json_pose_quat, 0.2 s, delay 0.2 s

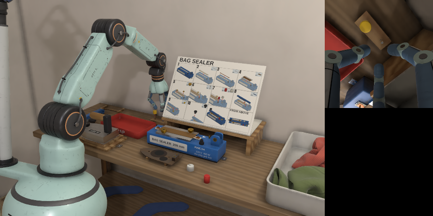R 565 -119 101, 13 -3 -99, 7 -100 4, 33, tips 0 -24 146, 21 12 147, -21 12 147. Base. Camera -847 -668 665, 87 33 -35, 35 -94 -1
{"arm": {"position": [0.565, -0.119, 0.101], "rotation": [0.015, 0.997, 0.038, 0.065], "gripper": 0.033, "thumb": [0.000, -0.024, 0.146], "index": [0.021, 0.012, 0.147], "middle": [-0.021, 0.012, 0.147]}, "base": [0.000, 0.000, 0.000]}

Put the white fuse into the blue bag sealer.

{"arm": {"position": [0.566, -0.122, 0.093], "rotation": [0.015, 0.997, 0.037, 0.066], "gripper": 0.024, "thumb": [0.000, -0.020, 0.146], "index": [0.017, 0.010, 0.147], "middle": [-0.017, 0.009, 0.147]}}
